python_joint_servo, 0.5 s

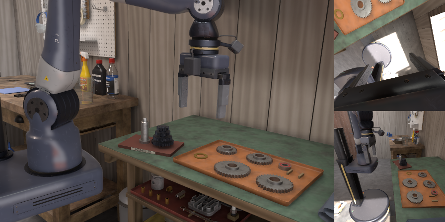R joints 57 18 84 0 78 -57, 282 -349 263, 0 1 -100, 0 -100 -1, 110. Torso joints 525. Base. Camera -221 -826 422, 62 74 -24, 77 -64 2
arm.servo_j([0.992, 0.308, 1.468, -0.002, 1.364, -0.991])
arm.gripper.move(0.110)
torso.move(0.525)
base.move(0.000, 0.000, 0.000)

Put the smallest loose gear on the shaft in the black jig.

arm.servo_j([0.983, 0.285, 1.487, -0.005, 1.362, -0.982])
base.move(0.044, -0.052, 0.090)
